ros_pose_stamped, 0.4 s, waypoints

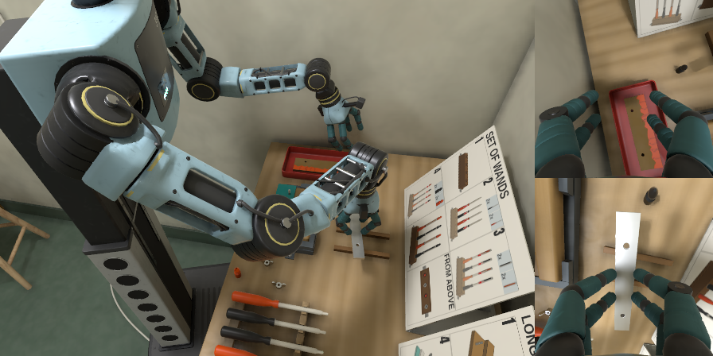R 493 -86 82, 0 0 -100, 99 -11 0, 21, tips 19 -17 130, 19 20 130, -19 18 131, -19 -19 130. L 544 189 131, 43 -14 -89, -53 -84 -12, 66, tips 19 41 131, 19 -41 131, -19 -41 131, -19 41 131. Base. Camera 276 -602 837, 1 69 -73, 99 -10 -7
right_pose: {position: {x: 0.4930, y: -0.0856, z: 0.0815}, orientation: {x: 0.746, y: 0.666, z: -0.001, w: 0.001}}
right_gripper: {position: 0.0205}
right_thumb: {thumb_x: 0.0185, thumb_y: -0.0167, thumb_z: 0.1303}
right_index: {index_x: 0.0186, index_y: 0.0201, index_z: 0.1304}
right_middle: {middle_x: -0.0186, middle_y: 0.0180, middle_z: 0.1307}
right_ring: {ring_x: -0.0186, ring_y: -0.0189, ring_z: 0.1303}
left_pose: {position: {x: 0.5445, y: 0.1892, z: 0.1307}, orientation: {x: 0.930, y: -0.286, z: 0.231, w: 0.006}}
left_gripper: {position: 0.0660}
left_thumb: {thumb_x: 0.0186, thumb_y: 0.0413, thumb_z: 0.1308}
left_index: {index_x: 0.0186, index_y: -0.0408, index_z: 0.1311}
left_middle: {middle_x: -0.0186, middle_y: -0.0409, middle_z: 0.1311}
left_ring: {ring_x: -0.0186, ring_y: 0.0413, ring_z: 0.1309}
base: {forward: 0.0000, left: 0.0000, turn_left: 0.000}

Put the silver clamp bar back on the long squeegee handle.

right_pose: {position: {x: 0.3709, y: 0.0030, z: 0.0846}, orientation: {x: 0.804, y: 0.594, z: -0.018, w: -0.029}}
right_gripper: {position: 0.0058}
right_thumb: {thumb_x: 0.0184, thumb_y: -0.0075, thumb_z: 0.1271}
right_index: {index_x: 0.0186, index_y: 0.0063, index_z: 0.1258}
right_middle: {middle_x: -0.0186, middle_y: 0.0045, middle_z: 0.1253}
right_ring: {ring_x: -0.0186, ring_y: -0.0056, ring_z: 0.1258}
left_pose: {position: {x: 0.5442, y: 0.1891, z: 0.1307}, orientation: {x: 0.930, y: -0.286, z: 0.231, w: 0.006}}
left_index: {index_x: 0.0186, index_y: -0.0414, index_z: 0.1311}
left_middle: {middle_x: -0.0186, middle_y: -0.0414, middle_z: 0.1311}
left_ring: {ring_x: -0.0186, ring_y: 0.0416, ring_z: 0.1309}
